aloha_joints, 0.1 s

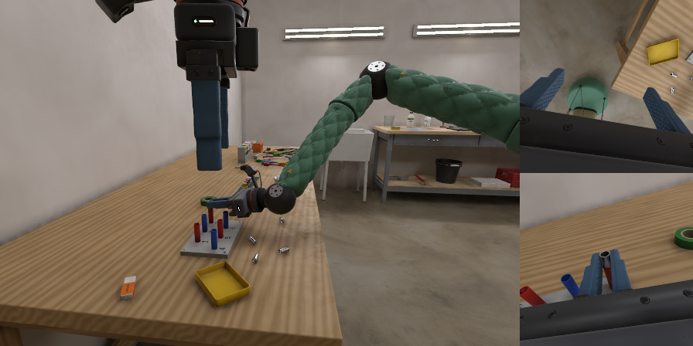R joints -54 127 21 106 -3 -58 -48, 895 -553 75, 92 -34 -18, -34 -94 2, 13. L joints 110 18 -91 80 -72 98 -117, 831 -50 325, 0 0 -100, 0 -100 0, 110. Torso joints 572. Camera 802 252 371, -6 -97 -25, -100 6 0
[1.928, 0.317, -1.587, 1.394, -1.258, 1.717, -2.043, 1.00, -0.936, 2.208, 0.370, 1.857, -0.058, -1.006, -0.842, 0.11, 0.572]

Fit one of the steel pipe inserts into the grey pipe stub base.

[1.928, 0.317, -1.587, 1.395, -1.258, 1.717, -2.043, 1.00, -0.937, 2.208, 0.370, 1.856, -0.058, -1.005, -0.841, 0.00, 0.572]
